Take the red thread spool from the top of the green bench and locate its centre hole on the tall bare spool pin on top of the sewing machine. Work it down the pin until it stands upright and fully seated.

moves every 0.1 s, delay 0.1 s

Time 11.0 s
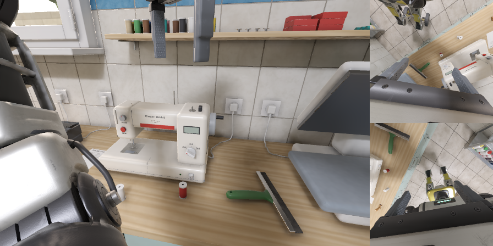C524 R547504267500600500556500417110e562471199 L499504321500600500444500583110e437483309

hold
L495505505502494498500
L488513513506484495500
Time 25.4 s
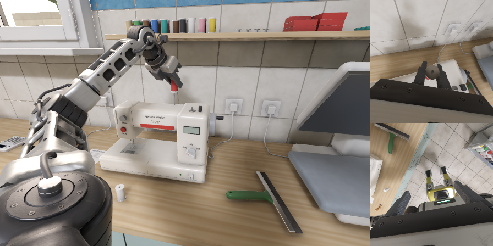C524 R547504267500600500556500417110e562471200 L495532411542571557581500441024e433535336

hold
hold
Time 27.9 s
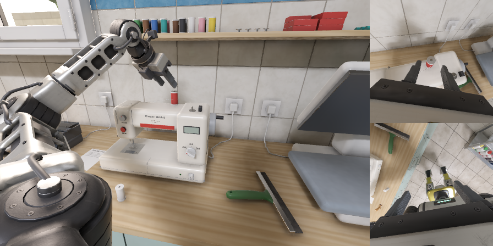C524 R547504267500600500556500417110e562471200 L487528400542571557581500441050e423533329

L491480488
L496490495
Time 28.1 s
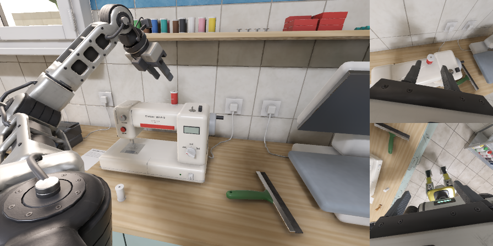C524 R547504267500600500556500417110e562471200 L484521396542571557581500441050e424533329

L499497499
hold
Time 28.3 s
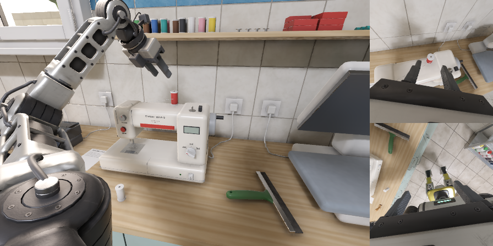C524 R547504267500600500556500417110e562471199 L483520396542571557581500441050e424533329

hold
hold
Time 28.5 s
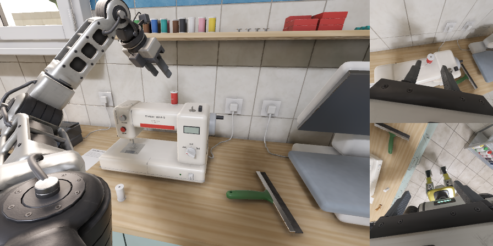C524 R547504267500600500556500417110e562471199 L483520396542571557581500441050e424533329

hold
hold
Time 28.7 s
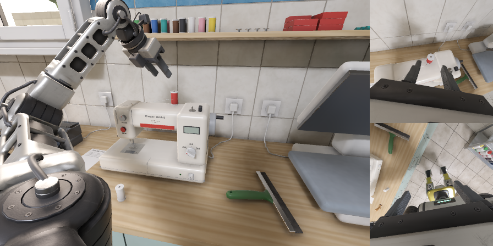C524 R547504267500600500556500417110e562471200 L483521396542571557581500441050e424533329

hold
hold
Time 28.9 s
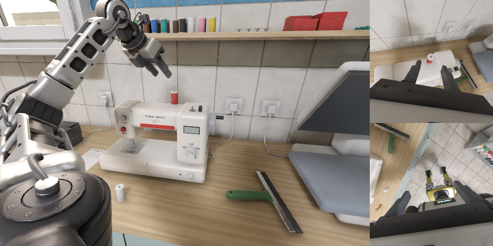C524 R547504267500600500556500417110e562471199 L483521396542571557581500441050e424533329

hold
hold
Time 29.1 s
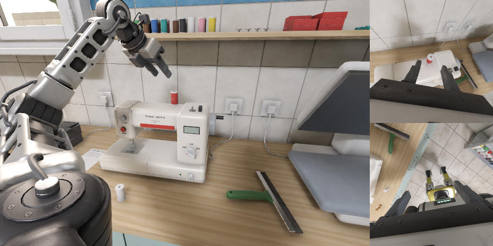C524 R547504267500600500556500417110e562471199 L483521396542571557581500441050e424533329

done
